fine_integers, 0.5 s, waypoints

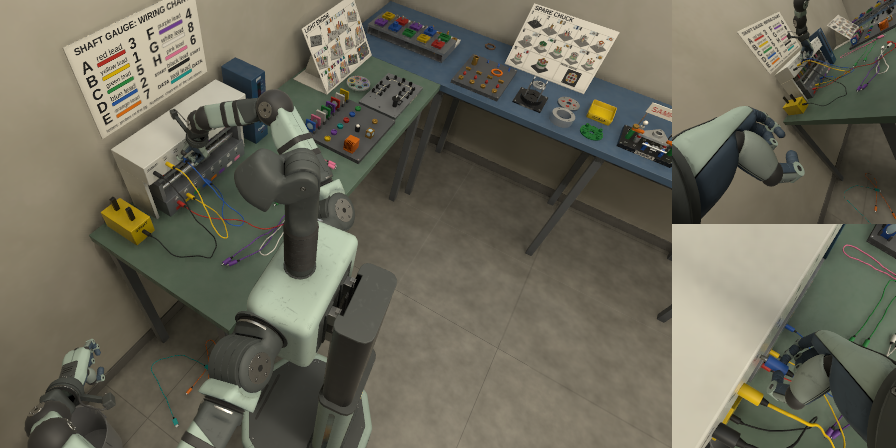R 623 -316 1076, 49 53 -69, -14 -73 -67, 4, tips 15 27 90, 16 48 92, 5 38 52, -9 36 47. L 394 303 1099, 4 -41 -91, -67 67 -33, 14, tips 14 -21 90, 14 -58 92, 5 -37 62, -8 -34 56. Base. Camera -157 462 2106, 19 -59 -79, -91 -40 8
62270,-31569,107593,-23668,4106,-5576,354,1462,2685,9047,1632,4801,9152,543,3798,5244,-884,3605,4714,39394,30252,109927,10721,-27683,6163,1370,1423,-2108,9032,1408,-5807,9163,461,-3670,6234,-818,-3356,5561,0,0,0

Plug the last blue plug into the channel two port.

62717,-31591,107593,-23643,4107,-5618,0,1650,3740,8593,1728,3754,8599,544,3800,5236,-882,3608,4706,39207,30262,110006,10715,-27698,6176,1373,1426,-2100,9033,1395,-5801,9115,553,-3692,6276,-821,-3332,5559,6,-10,-2
